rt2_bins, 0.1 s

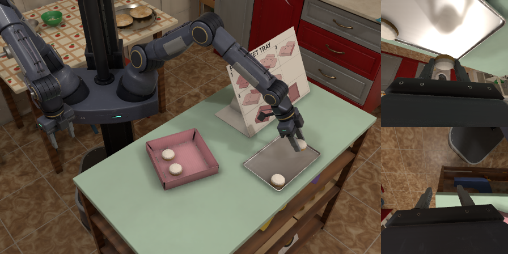R 400 -99 111, 0 0 -100, -70 71 0, 60. L 454 733 79, 27 46 -85, -86 50 0, 47. Base. Camera 1361 259 1064, -72 7 -69, 8 100 1

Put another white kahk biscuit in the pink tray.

0 128 128 128 128 128 128 117 125 109 129 128 128 128 153 128 128 128
